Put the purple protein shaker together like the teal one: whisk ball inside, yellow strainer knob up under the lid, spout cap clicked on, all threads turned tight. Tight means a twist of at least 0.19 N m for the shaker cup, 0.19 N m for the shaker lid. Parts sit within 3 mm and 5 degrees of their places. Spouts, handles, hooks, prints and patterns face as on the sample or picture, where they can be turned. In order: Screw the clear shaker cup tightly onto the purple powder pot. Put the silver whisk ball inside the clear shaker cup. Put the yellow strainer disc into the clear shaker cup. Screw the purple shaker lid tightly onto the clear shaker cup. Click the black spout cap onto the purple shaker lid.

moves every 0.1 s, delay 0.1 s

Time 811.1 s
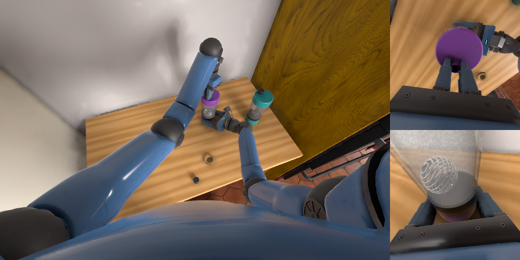C560 R516694378425536555559500580074e556648270 L513647374500600500566500425019e481609304

L498501509500546500500
L499501510500550500500
L501501510500550500500
L503502509500550500500
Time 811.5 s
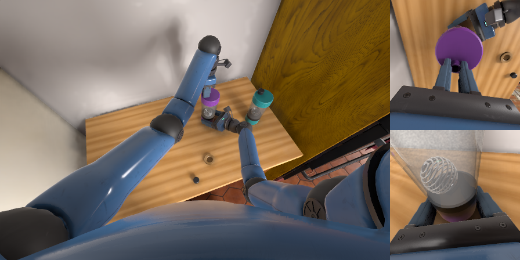C560 R516694378425536555559500580074e556648270 L513647377500600500513500401019e481606306

L505502509500551500500
L506502508500551500500
L507502506500550500500
L509502505500550500500
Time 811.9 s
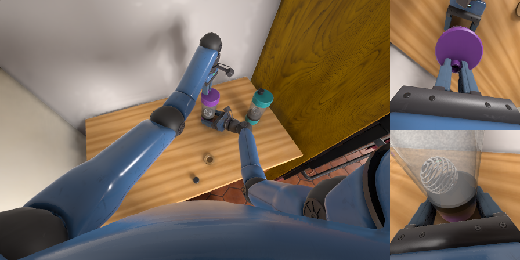C560 R516694378425536555559500580074e556648270 L514647381500600501440500420019e482601309

L510502503499551500500
L510502501499551500500
L510501499500550500500
L510501497500550500500
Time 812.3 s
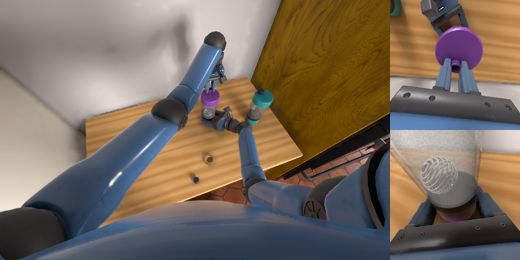C560 R516694378425536555559500581074e556648270 L518647383500600500401500484019e484595311

L509501496499550500500
L508502494499550500500
L507501493500551500500
L505501491500551500500
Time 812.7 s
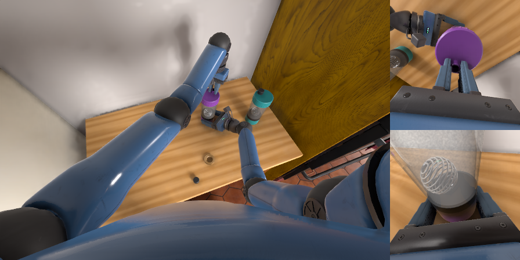C560 R516694378425536555559500581074e556648270 L523647381500600500424500565019e486595309

L504501491500550500500
L502501490500550500500
L500501490499550500500
L498501490500550500500
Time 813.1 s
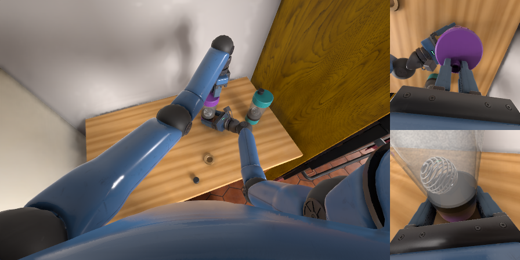C560 R516694378425536555559500581074e556648270 L524647376500600500491500600019e487600306

L496501491500550500500
L494501492500551500500
L493501493500550500500
L492501495500550500500
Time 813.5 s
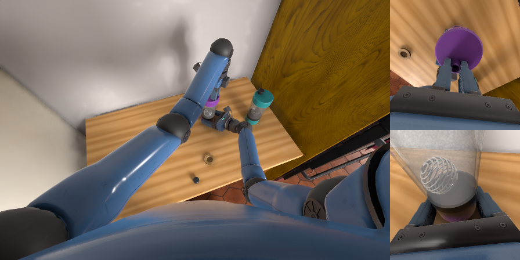C560 R516694378425536555559500580074e556648270 L522647373500600500563500578019e485607304

L491501496500550500500
L490501498500550500500
L490501500500549500500
L492501501500541500500
